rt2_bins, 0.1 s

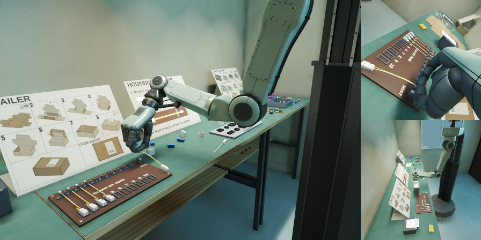R 520 -149 832, 8 8 -99, 68 73 11, 0, tips 23 49 128, 27 63 130, 8 54 76, -13 52 68. Base. Camera 427 632 1157, -7 -96 -26, -100 8 -2

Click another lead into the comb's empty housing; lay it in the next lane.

0 125 131 124 129 133 124 255 128 128 128 128 128 128 128 128 128 128 128 128 128 128 128
